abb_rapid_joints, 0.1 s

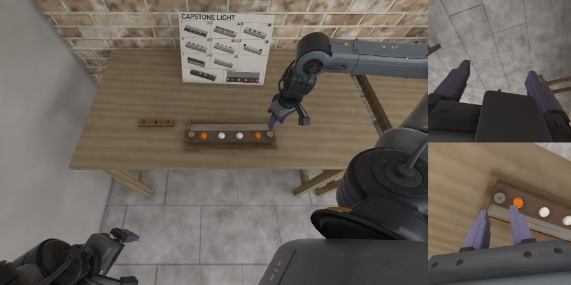R joints 70 105 -79 129 -80 -2 135, 250 -493 982, 0 -1 -100, 36 93 -1, 34. L joints 141 21 -132 134 -45 22 -155, 340 121 1077, 0 0 -100, 20 -98 0, 94. Torso joints 450. Base. Head -52 63. Camera 199 -50 1563, 28 -36 -89, -79 -62 0
T_ROB_R: MoveAbsJ [69.6,105.4,-79.0,129.4,-80.2,-1.7,135.2], vmax, fine, tool0;
T_ROB_R: g_MoveTo 34.3;
T_ROB_L: MoveAbsJ [141.2,21.2,-132.0,134.2,-44.7,22.1,-154.7], vmax, fine, tool0;
T_ROB_L: g_MoveTo 94.0;
Set_torso [450.4];
Set_base [0.0,0.0,0.0];
Set_head [-51.9,63.0];

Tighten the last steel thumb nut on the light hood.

Stop;
